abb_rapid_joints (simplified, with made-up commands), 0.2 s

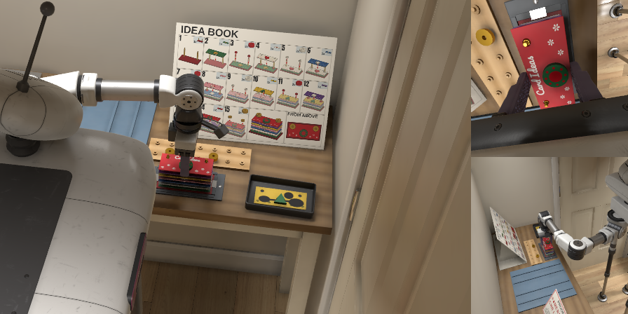R joints -28 97 85 112 81 92 6, 642 -221 78, 0 0 -100, -100 1 0, 57. Torso joints 557. Base. Camera -738 -356 1434, 72 1 -69, 8 -99 7
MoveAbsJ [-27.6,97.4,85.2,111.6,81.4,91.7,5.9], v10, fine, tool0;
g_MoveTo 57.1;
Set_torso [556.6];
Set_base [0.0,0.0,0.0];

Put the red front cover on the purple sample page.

MoveAbsJ [-27.6,97.3,85.3,111.6,81.5,91.7,5.9], v10, fine, tool0;
g_MoveTo 70.1;
Set_base [-0.1,0.1,0.0];
